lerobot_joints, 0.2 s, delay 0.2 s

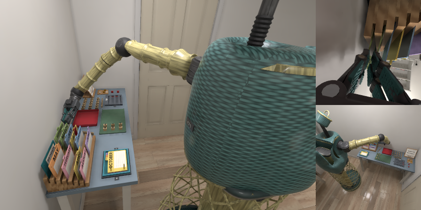R joints 99 53 24 65 26 -71 -128, 774 -501 961, 18 90 -40, -96 24 11, 8. Torso joints 826. Base. Camera 441 429 1596, -23 -84 -50, -97 21 8
{"j1.pos": 98.9, "j2.pos": 52.7, "j3.pos": 24.0, "j4.pos": 65.3, "j5.pos": 25.6, "j6.pos": -71.5, "j7.pos": -127.7, "grip.pos": 7, "t1.pos": 826.0, "forward.pos": 0.0, "left.pos": 0.0, "turn_left.pos": 0.0}

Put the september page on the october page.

{"j1.pos": 98.0, "j2.pos": 52.1, "j3.pos": 24.6, "j4.pos": 65.4, "j5.pos": 26.1, "j6.pos": -70.7, "j7.pos": -128.1, "grip.pos": 8, "t1.pos": 826.0, "forward.pos": 0.0, "left.pos": 0.0, "turn_left.pos": 0.0}
